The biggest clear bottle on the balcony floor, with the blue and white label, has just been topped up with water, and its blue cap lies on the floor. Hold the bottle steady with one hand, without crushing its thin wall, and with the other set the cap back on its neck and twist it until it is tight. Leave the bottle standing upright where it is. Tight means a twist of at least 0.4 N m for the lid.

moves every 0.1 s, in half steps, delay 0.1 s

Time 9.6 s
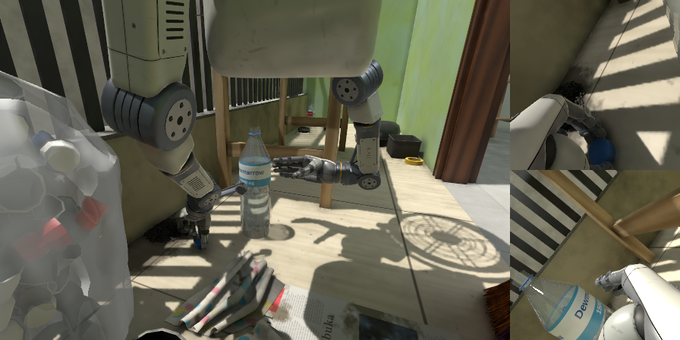C519 R521558415407500462462500593096t515488623i521606624m504606625r487607622l472604602e554503394 L463604399500600500552500415028t515477625i524435626m506434626r490460566l479461560e470510327

Lt501482495i499508498m499507497l501500497
Lt502482495i499509497m499509497r500500497l501499497
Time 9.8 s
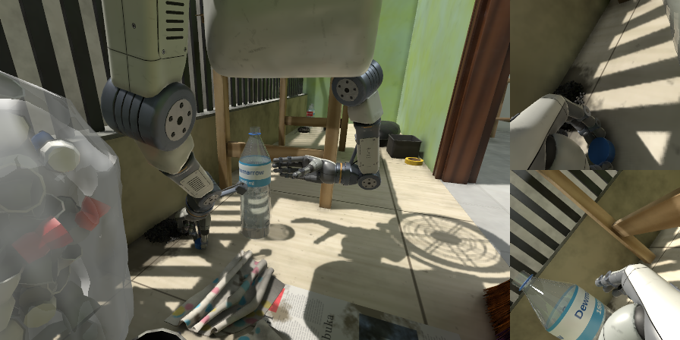C519 R521558416407500462462500593096t515488623i521606624m504606625r487607622l472604602e554503394 L463604398500600500552500415026t515476624i524435625m506434625r490460565l479461558e470510327

Lr500500497
L501496502t501488497i499507498m500508497l500500498
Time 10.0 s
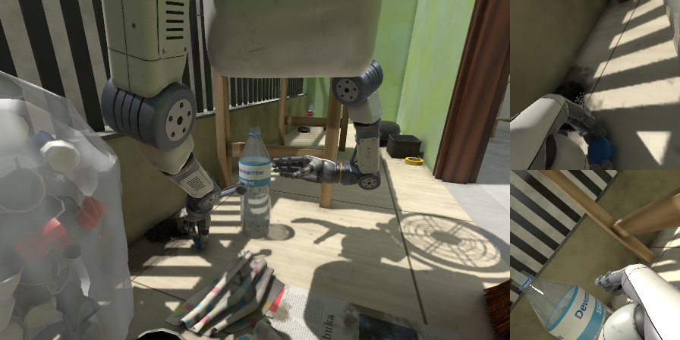C519 R521558416407500462462500593096t515488623i521606624m504606625r487607622l472604602e554503394 L463604398500600500552500415025t515475624i524435625m506434625r490460563l479461556e470510327

L504478502t501488498m501507498r500500497l500500498
L508454502l500500498
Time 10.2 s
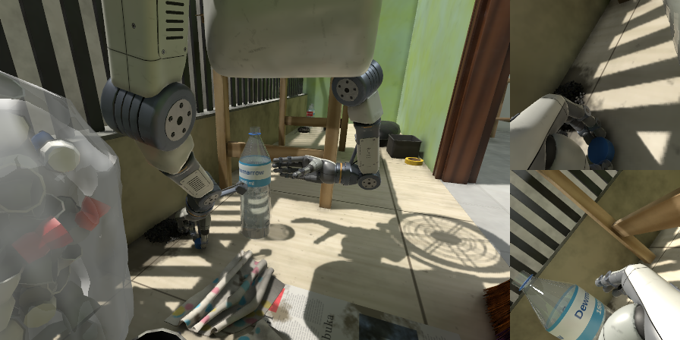C519 R521558416407500462462500593096t515488623i521606624m504606625r487607622l472604602e554503394 L463604399500600500552500415025t515475624i524435625m506434625r490460561l479460555e470510327

L521426504500502500500r500499497l500499498
L535406508500504500500t501484496i498507498m499508497r500499497l500499498e471498459
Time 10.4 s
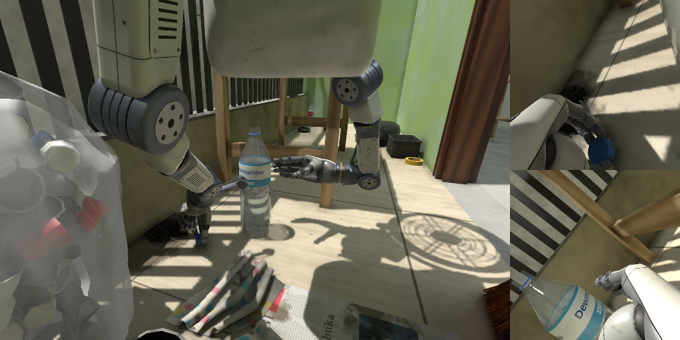C519 R521558416407500462462500593096t515488623i521606624m504606625r487607622l472604602e554503394 L463601399500600500552500415026t515476624i524435625m506435625r490460560l479460554e467511323

R495498507500498500500 L544394512500506500500t501482495i498508498e474496471
R486496515 L548388516500508500500m499509497r500499498e482496485
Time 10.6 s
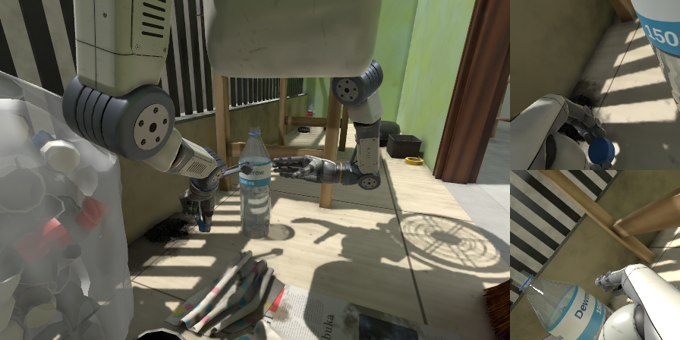C519 R521558416407500462462500593096t515488623i521606624m504606625r487607622l472604602e554503394 L467588400500600500551500414026t515476625i524435625m507435625r490459558l479460553e464510318

R474496520500496500500 L550380519499510498500i499509498l500499499e487496501
R465496520500494500500 L546378520499512498500r500499499e489494513
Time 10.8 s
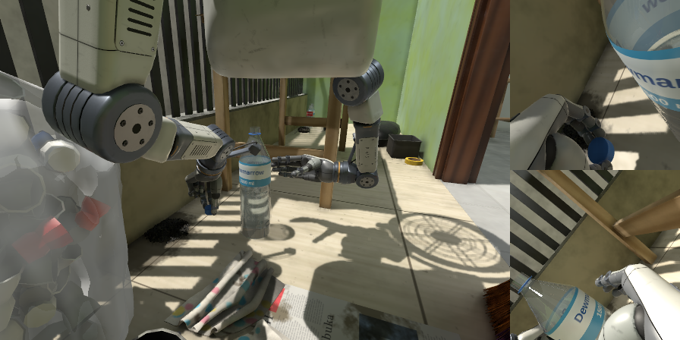C519 R519558417408500461461500592096t515488623i521606624m504606625r487607622l472604602e555502394 L472576401500600501549501413025t515475624i524435625m506435625r490459557l478459552e462510316

R458496511500492500500 L540378521498514501500e488492528
R456496500500494500500 L533376525498516501500e486490540
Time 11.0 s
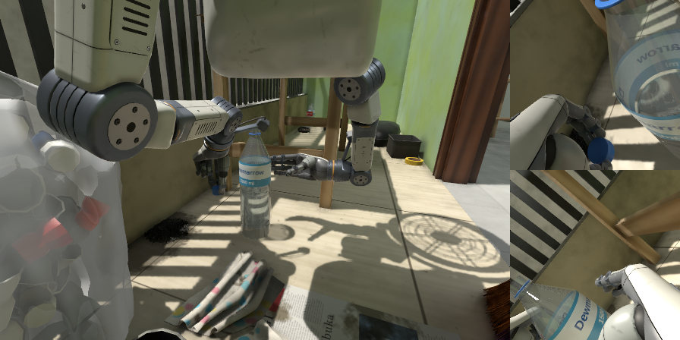C519 R515557419409500459459500591096t515488623i521606624m504606625r487607622l472604602e555502393 L477563403500600500545500411025t515475624i524435625m506434626r490458556l478459551e461509317

R462498494500496500500 L525372527499520498500e482486552
R470500492 L517372529499524498500e477478560
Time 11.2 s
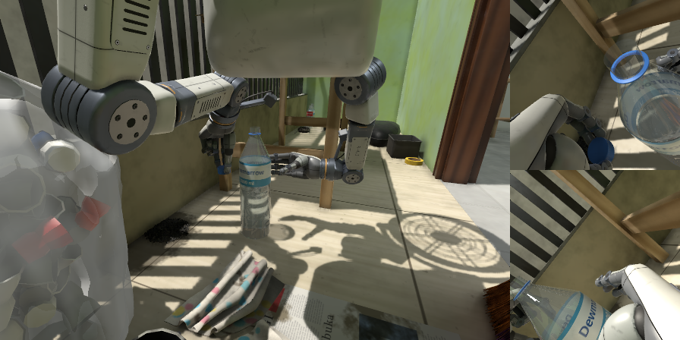C519 R510557419410500457457500590096t515488623i521606624m504606625r487607622l472604602e555502392 L481549405500600500539500408025t515475624i524435626m506434626r490458556l478458551e460508321

R473502490 L515376533500534500500e456458572
R473500490 L517388534500542500500e432434579
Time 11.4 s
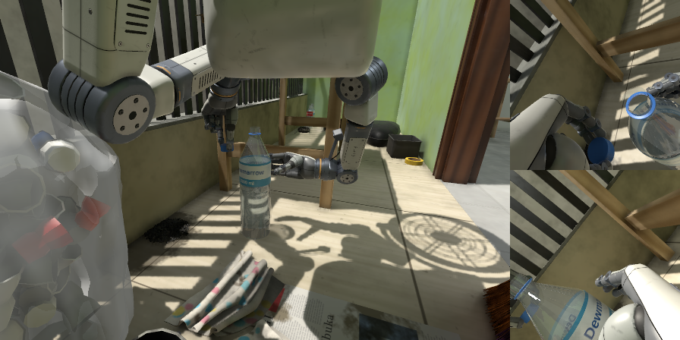C519 R507557418410500456456500590096t515488623i521606624m504606625r487607622l472604602e554502390 L483535408500600500531500405025t515475624i524435626m506434626r490458556l478458551e457506327

R472500488 L544430528499546498500e454444568
R474500487 L572478521499544498500e497472550
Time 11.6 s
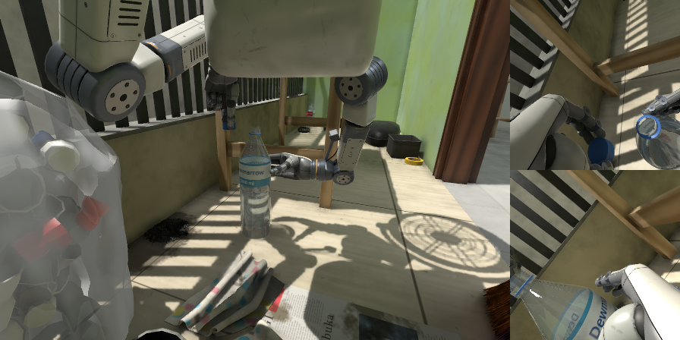C519 R505557417410500456456500590096t515488623i521606624m504606625r487607622l472604602e554502388 L484525411500600500519500402025t515475624i524435626m506434626r490458556l478458551e450499336

R478500490 L570504513500532500500t501486497i498508498m500508497r499499500
R482500489 L552512507500520500500t500487497i498507498e527508514
